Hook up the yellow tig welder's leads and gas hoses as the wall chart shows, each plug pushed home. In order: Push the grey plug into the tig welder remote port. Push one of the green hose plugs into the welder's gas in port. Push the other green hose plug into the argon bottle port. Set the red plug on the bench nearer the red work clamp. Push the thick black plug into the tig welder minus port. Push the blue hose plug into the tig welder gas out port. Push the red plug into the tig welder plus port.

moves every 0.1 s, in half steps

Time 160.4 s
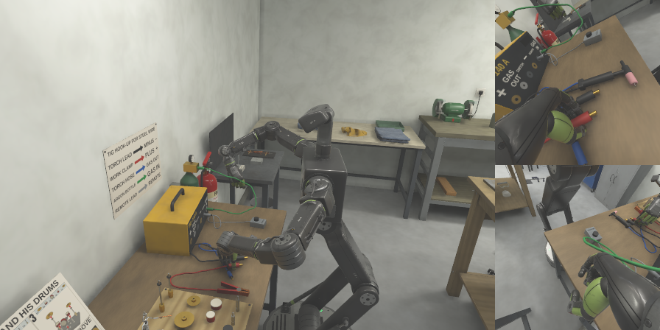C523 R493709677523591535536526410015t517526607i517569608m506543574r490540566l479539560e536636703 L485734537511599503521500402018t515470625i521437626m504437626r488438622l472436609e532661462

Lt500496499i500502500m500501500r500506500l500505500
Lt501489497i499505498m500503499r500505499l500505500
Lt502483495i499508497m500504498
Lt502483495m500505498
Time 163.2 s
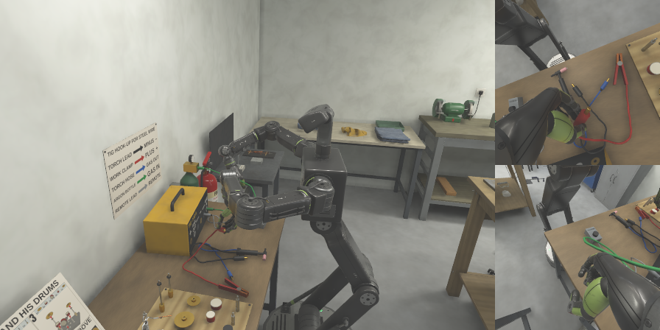C523 R493709677523591535536525410015t517526607i517569608m506543574r490540566l479539560e536636703 L473698551441581492419442505015t516468624i521438626m504439625r487444622l473442609e502643489

L485506510498568487500
L483510511494568483500
L484512512490566480500
L487514513488566479500
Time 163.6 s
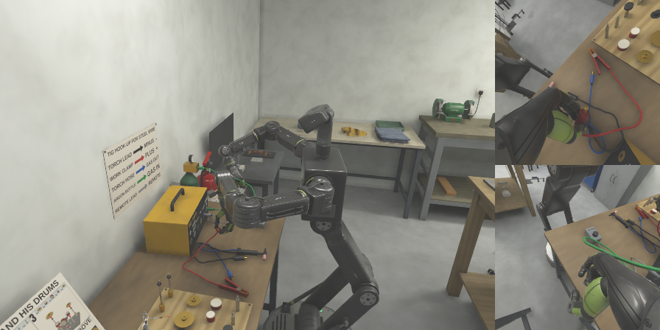C523 R493709677523591535536526410015t517526607i517569608m506543574r490540566l479539560e536636703 L470701554454588514425454548014t516467624i521437626m504439625r487444622l473442609e500645493

L487518515484564477500e478484546
L487520515480562477500e476462561
L486518516474562479500e475460572
L484520517471562483500e478460582
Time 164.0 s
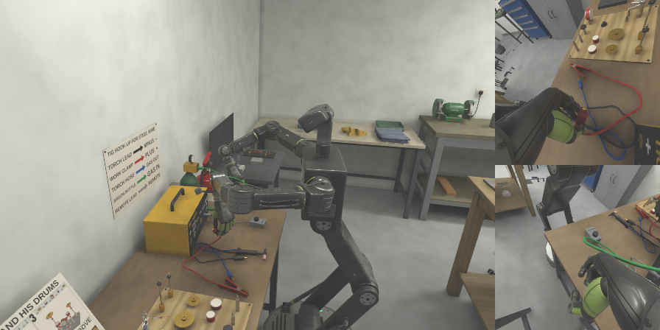C523 R493709677523591535536526410015t517526607i517569608m506543574r490540566l479539560e536636703 L467705558477596514450476583014t516467624i521437626m504440625r487444622l473442609e495639505

L480526519470560484500i499511497m500502500e482464589
L478530518469560486500e485480588
L474538515474558493500
L471548510482554495500
